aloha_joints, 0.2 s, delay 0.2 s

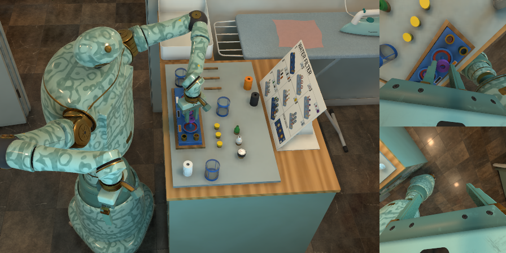R joints 27 129 -10 112 164 -109 46, 306 -456 1232, 1 0 -100, 0 -100 0, 110. L joints 109 39 -111 124 118 -88 64, 376 146 995, 0 0 -100, -70 -72 0, 30. Torso joints 354. Base. Camera 673 -1069 2427, -15 62 -77, 96 28 3
[1.906, 0.686, -1.933, 2.166, 2.052, -1.538, 1.121, 0.28, 0.470, 2.248, -0.167, 1.948, 2.858, -1.900, 0.802, 1.00, 0.354, 0.000, 0.000, 0.000]

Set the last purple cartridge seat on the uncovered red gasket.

[1.859, 0.695, -1.952, 2.164, 1.986, -1.517, 1.116, 0.24, 0.470, 2.249, -0.167, 1.948, 2.858, -1.900, 0.802, 1.00, 0.354, 0.000, 0.000, 0.000]
